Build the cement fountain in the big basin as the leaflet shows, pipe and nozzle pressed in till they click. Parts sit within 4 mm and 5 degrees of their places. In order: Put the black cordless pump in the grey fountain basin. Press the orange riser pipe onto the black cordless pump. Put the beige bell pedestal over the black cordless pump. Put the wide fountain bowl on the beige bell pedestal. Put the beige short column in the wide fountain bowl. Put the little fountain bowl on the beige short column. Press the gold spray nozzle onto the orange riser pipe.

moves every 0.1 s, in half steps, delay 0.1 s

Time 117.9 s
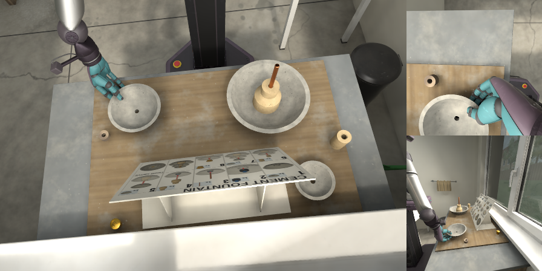C570 R418707358565555447446582520009t515536625i521561626m504558626r488556622l472556610e425579418

Rt501512495i500491497m500494497
Rt503524489i499484494m501490496
Rt504533483i499480492m501488494
Rt503528486i499483493m501488495
Rt501521491i500487495m500490496
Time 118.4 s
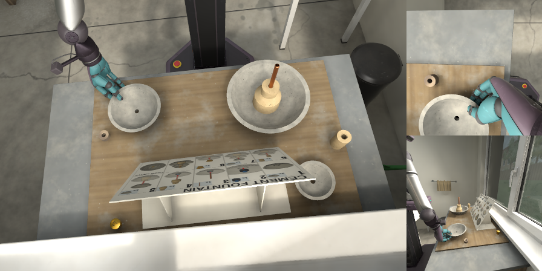C570 R418707358565555448446582520005t516539624i521559625m504558626r488553622l473554610e425579418

hold
R502498502498500498500
R502498502
hold
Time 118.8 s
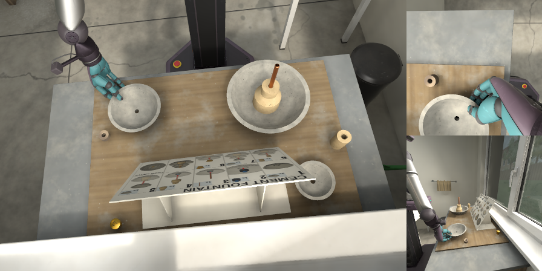C570 R418707358565555447446582520005t516538624i521559625m503558626r488553622l473554610e425579418

R502496502
R502484502
R502468502
R506448501498498500500t502525489i499485495m501489495
R516430499498494500500t503529486i499484493m501487494
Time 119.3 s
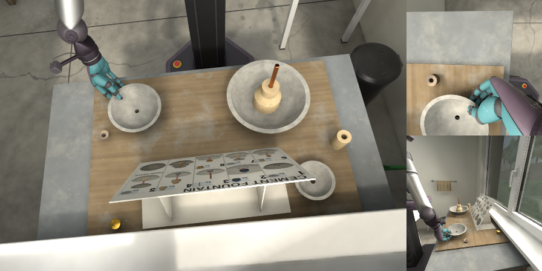C570 R418705358565555448446582520006t515538624i521559625m503559626r488553622l473554610e427576419

R539422494498488498500t503531484i499482493
R565418492500480498500m501486494
R587422488500472498500
R599424486500468498500r500496498
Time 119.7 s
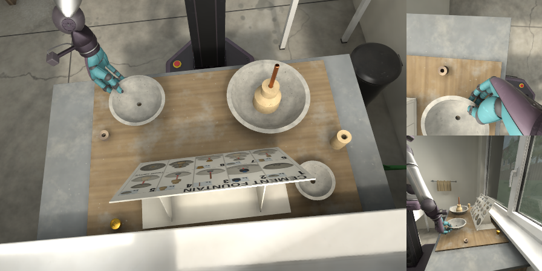C570 R426691357568556453444581515005t515538624i523558625m503558626r488553622l473554610e437565420

R607428483499466496500
R607426483497466496500e553460514
R607426483497466496500e553462516
R607426485499466496500e553466516
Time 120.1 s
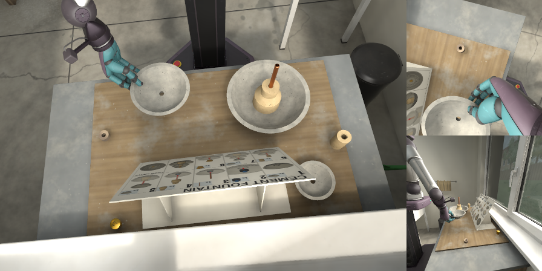C570 R445678354577556469442581503005t515538624i523558625m502558626r487552621l473554610e449557422

R609428483500466498500
R609428483500468498500
R609428483499468496500
R607428485499466496500t504531484m502486493
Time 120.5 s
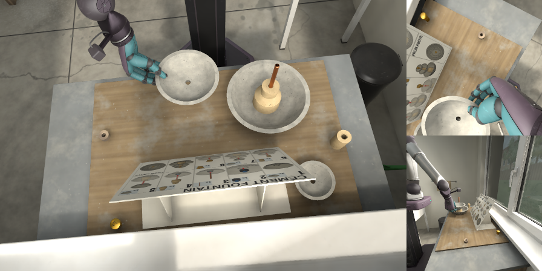C570 R465666352581556485442581491005t515538624i523558625m502558626r487552621l473554610e460551425

R607428483499466496500
R607428483499466496500
R609430483499466496500
R613434482499466496500
